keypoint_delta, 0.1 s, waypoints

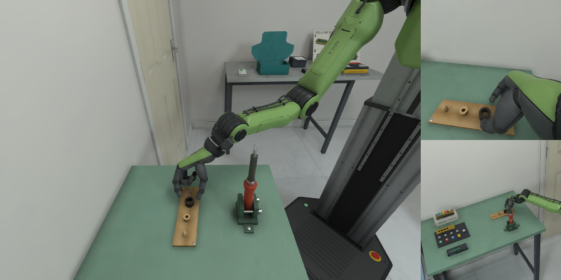R -70 433 355, -9 87 -49, -98 0 18, 24, tips 15 20 125, 16 74 125, 6 44 74, -10 40 66. Base. Camera 473, -1 57 82, 100 2 0

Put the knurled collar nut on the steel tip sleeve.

R501510496493500500502499499t500500500m500499499r500500500 B500500500
